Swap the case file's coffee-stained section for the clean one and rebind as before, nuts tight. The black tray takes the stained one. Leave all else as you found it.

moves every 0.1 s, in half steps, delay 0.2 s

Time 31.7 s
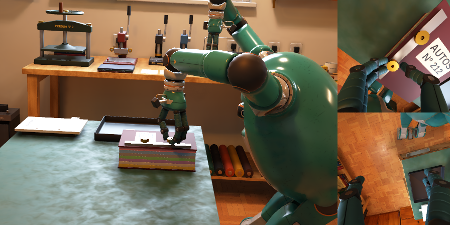C515 R547568732500600500479500402126t500425646i512574647m488574647e578541792 L508613598500600500435500576025t500522645i512480647m488480646e550550536

L500500500500434500500i500503500m500504500
L498500499500406500500t500495498i500504498m500504498
L498500499500392500500t500484493i500513494m500512495
L500500500502390501500t500475486i500521490m500520491
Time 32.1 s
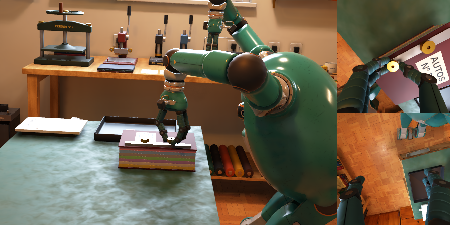C515 R547568732500600500479500402126t500425646i512574647m488574647e578541792 L508613598500600500412500547018t500518645i512483647m488483647e549550536

L500498500502390501500t500479489i500518492m500517493
L500498500501390502500t500484493i500514495m500513495
L500498500500390500500t500481492i500516494m500515495e498504499
L502498499502388499500t500478489i500519492m500518493
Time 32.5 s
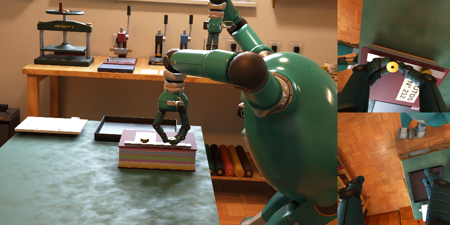C515 R547567731500600500479500402126t500425646i512574647m488574647e578541792 L507613597500600500405500468014t500516644i512485645m488484645e550549536

L500498500502390501500t500475487i500521491m500520492
L500498500501390502500t500476488i500520492m500519492
L500498500500390500500t500480490i500517493m500516493
L500498500502390499500t500478489i500518493m500517493e499504498
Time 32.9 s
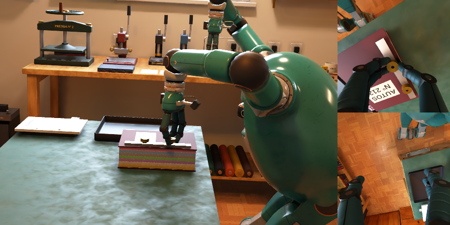C515 R547567732500600500479500402126t500425646i512574647m488574647e578541792 L508613597500600500458500409014t500516644i512486645m488485646e551549536

L500498500501388502500t500479490i500517493m500516494
L501498502501390502500
L501500502501390502500t500480491i500516493m500515494
L501500502502390499500t500481491
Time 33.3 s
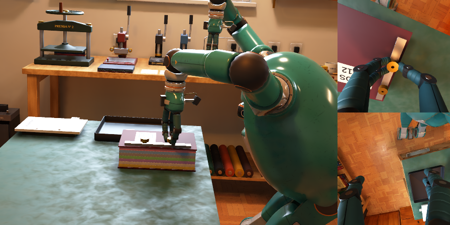C515 R547567732500600500479500402126t500425646i512574647m488574647e578541792 L508613597500600500538500407014t500516644i512485646m488485646e551549536

L501498502502388499500i500515494
L500498500500390500500t500484493i500513495m500512495
L501500502501390502500t500488495i500510496m500509496
L499500502501390502500
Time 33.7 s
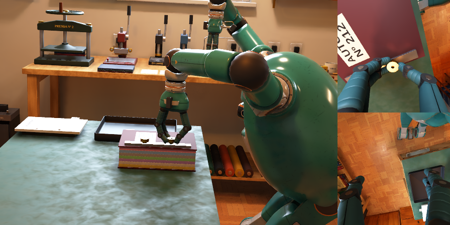C515 R547568732500600500479500402126t500425646i512574647m488574647e578541792 L508613597500600500593500464014t500516644i512486646m488485646e551549536

L498500501502388499500
L498500501502388499500t500487495m500510496
L498500501501390502500
L498500501501390502500
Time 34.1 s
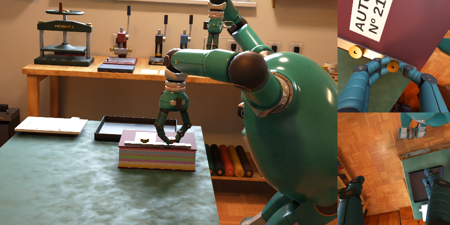C515 R547568732500600500479500402126t500425646i512574647m488574647e578541792 L508613598500600500590500544015t500517644i512485646m488484646e550549536

L498500501502390499500
L498500501502390499500
L498500501500390500500
L498500501500396500500e494506500
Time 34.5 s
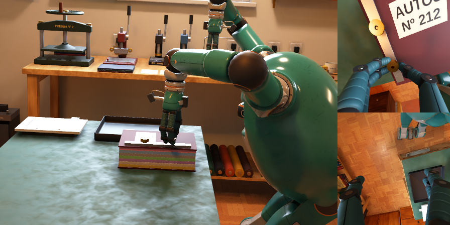C515 R547568732500600500479500402126t500425646i512574647m488574647e578541792 L508613598500600500530500595015t500517644i512485646m488484646e550549536

L500500500501434502500
L500500500501476502500
L500500500500496500500
hold
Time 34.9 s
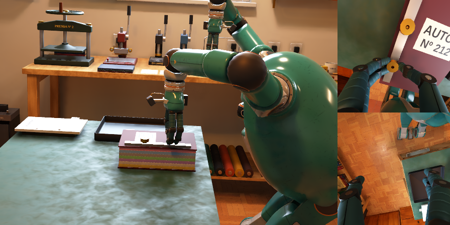C515 R547568732500600500479500402126t500425646i512574647m488574647e578541792 L508613598499600500472500596015t500516644i512485646m488484646e549549536

Lt500490496i500508497m500508497
L500500500500502500500t500497499i500503499m500503499
L500500500500506500500t500501500i500499500m500499500
L500500500500518500500t500502500i500498500m500498500
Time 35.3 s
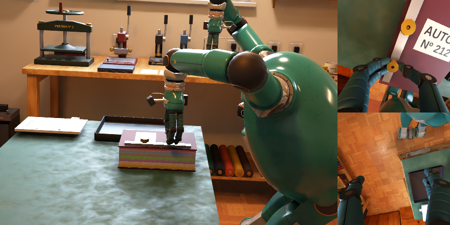C515 R547568732500600500479500402126t500425646i512574647m488574647e578541792 L508613598500600500471500596015t500516644i512485646m488484646e550549536

L500498500500536500500t500503500i500497500m500497500
L502498499500568500500t500504500i500496500m500496500
L502498501498596499500m500496500
L502498501498608499500i500496500
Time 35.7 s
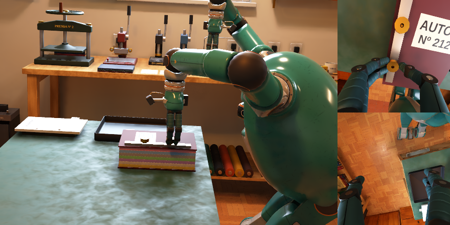C515 R547568732500600500479500402126t500425646i512574647m488574647e578541792 L508613598500600500491500600021t500519645i512482646m488481646e550549536

L502500499500610500500t500502500
L501500498500612500500m500499500
L501500498498612499500t500502501
L499500498498612499500i500499501m500499501
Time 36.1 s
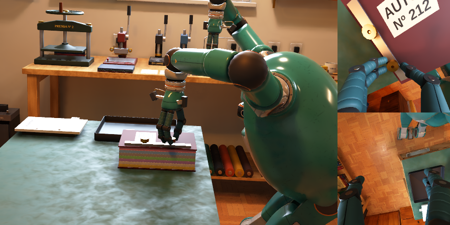C515 R547568732500600500479500402126t500425646i512574647m488574647e578541792 L508613598500600500565500576028t500523645i512478646m488478646e550549536

L499500498500610500500e501504498
L499500498500610500500i500499500
L500498500500612500500
L501500498498612499500
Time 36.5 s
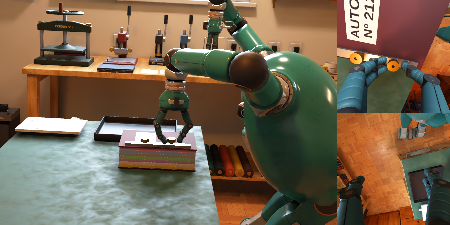C515 R547567732500600500479500402126t500425646i512574647m488574647e578541792 L508613597500600500600500504031t500524646i512477647m488477647e550549536

L499500498498612499500
L498500499498610501500
L498500499500612500500
L500500500499612498500
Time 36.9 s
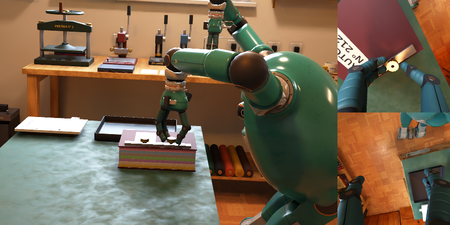C515 R547568732500600500479500402126t500425646i512574647m488574647e578541792 L508613597500600499571500429031t500524646i512477646m488477647e550549536

L500500500498612499500
L498500501498612501500
L498500501500610500500
L498500501500610500500
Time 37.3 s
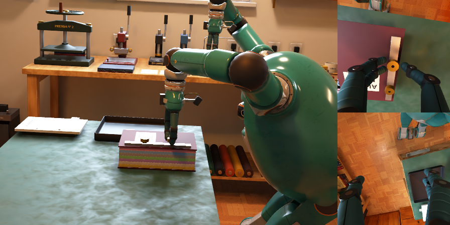C515 R547568732500600500479500402126t500425646i512574647m488574647e578541792 L508613597500600499496499400031t500524646i512477646m488477647e550549536

L498500501498612499500
L498500501498612499500
L499500502498612501500
L501500502500610500500
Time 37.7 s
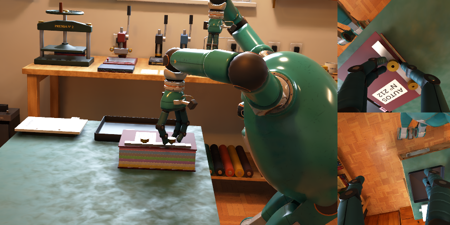C515 R547568732500600500479500402126t500425646i512574647m488574647e578541792 L508613597500600500424500435031t500524646i512477646m488477647e550549536

L501500502500610500500
L500500500498612501500
L501500502498604501500
L501500502499566498500
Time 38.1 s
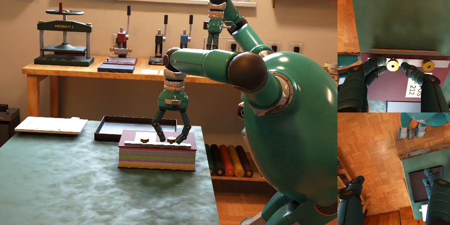C515 R547568732500600500479500402126t500425646i512574647m488574647e578541792 L507613598500600500401500511031t500524646i512477646m488477647e550549536

hold
L500500500500504500500
hold
Lt500496500i500504500m500505500
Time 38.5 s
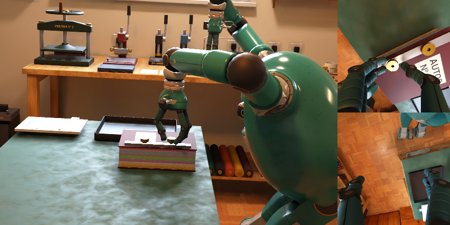C515 R547568732500600500479500402126t500425646i512574647m488574647e578541792 L508613598500600500413500549031t500524646i512477646m488477647e549550536

L498502501500498500500t500495500i500505500m500506500
L498504499500494500500t500495500m500506500
L499504498500480500500t500495500i500505500m500505500
L500502500500464500500t500498500i500502500m500501499
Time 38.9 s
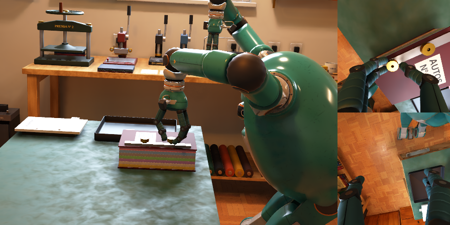C515 R547568732500600500479500402126t500425646i512574647m488574647e578541792 L507613598500600500413500548023t500521646i512480646m488481647e549550536

L500500500500436500500t500494498i500504499m500506498
L499500498501408502500t500488495i500508497m500511496
L499500498502394501500t500487494i500509496m500511496
L499500498502392501500t500487495i500510497m500512496
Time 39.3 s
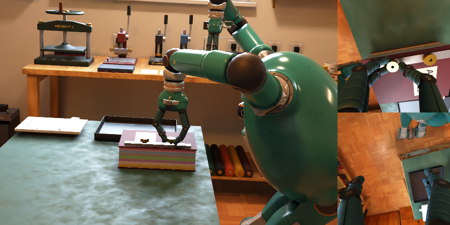C515 R547568732500600500479500402126t500425646i512574647m488574647e578541792 L507613597500600500401500514018t500517645i512482646m488483647e549550536

L499498498502392499500i500510497
L500498500500392500500t500487495m500512496e498506499
L500500500500392500500
L500498500501394502500i500511496
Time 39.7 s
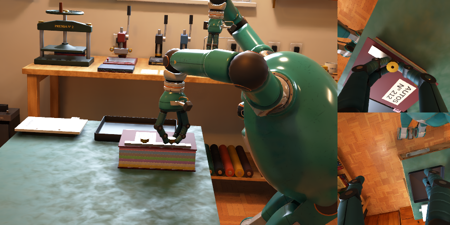C515 R547568732500600500479500402126t500425646i512574647m488574647e578541792 L507613597500600500421500439015t500516645i512483646m488484646e550549536

L500498500502392501500t500485494i500512496m500513496
L500500500502392501500t500484493i500513495m500514495
L500500500502392499500t500483493
L501498502500392500500t500484493i500512496m500513495
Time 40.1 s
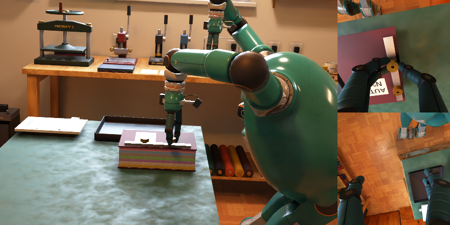C515 R547567732500600500479500402126t500425646i512574647m488574647e578541792 L508613597500600500488500401015t500516645i512484646m488485647e551549536

L501498502500392500500t500485493i500511496m500512495
L501500502501394502500t500486494e499502498
L501500502501392502500i500510496
L501500502502392501500t500487495i500508497m500510496
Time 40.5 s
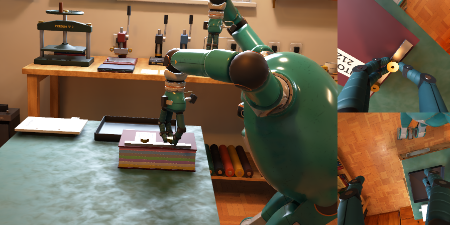C515 R547568732500600500479500402126t500425646i512574647m488574647e578541792 L508613597500600500563499422015t500516645i512484646m488485646e551549536

L499500502502392499500t500489496i500507498m500509497
L499498502502392499500t500490496i500506498m500508497
L498500501501392502500
L498500501501392502500t500488496i500508498m500509497
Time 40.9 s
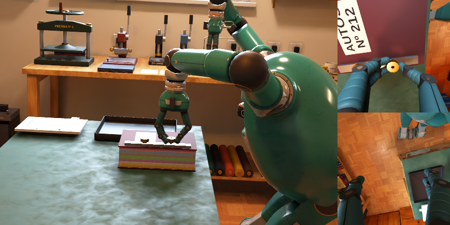C515 R547568732500600500479500402126t500425646i512574647m488574647e578541792 L508613597500600500600500490015t500517645i512484646m488485647e550549536

L499500502502394499500t500489496i500507498m500508497
L499500502502392499500t500487495i500508497m500509497
L498500501501392502500i500509496m500510496e496508499
L498500501501392502500
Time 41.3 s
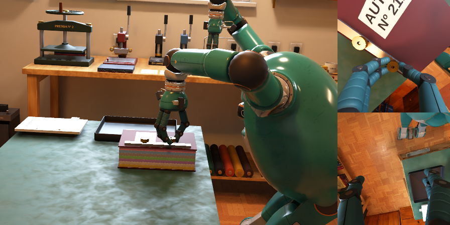C515 R547568732500600500479500402126t500425646i512574647m488574647e578541792 L508613598500600500577500564016t500517645i512484646m488484647e550549536

L498498501501392502500i500508497
L498498501502400499500
L498496501502436499500
L500496500
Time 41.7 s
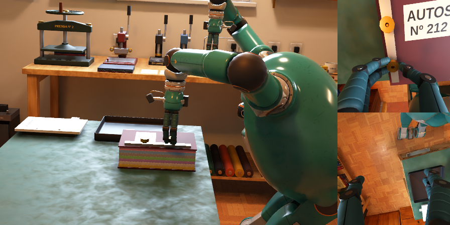C515 R547567732500600500479500402126t500425646i512574647m488574647e578541792 L508613598500600500508501600015t500517645i512484646m488485646e550550536

Lt500489495m500509497
Lt500491496i500506498m500507498
hold
Lt500490496m500508497
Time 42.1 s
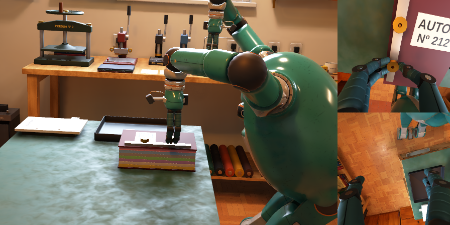C515 R547568732500600500479500402126t500425646i512574647m488574647e578541792 L508612598500600500489500599015t500517645i512484646m488484646e550549536

L500498500t500489496i500508498m500509497
L500486500
L496474501i500508497
L484460503500508500500
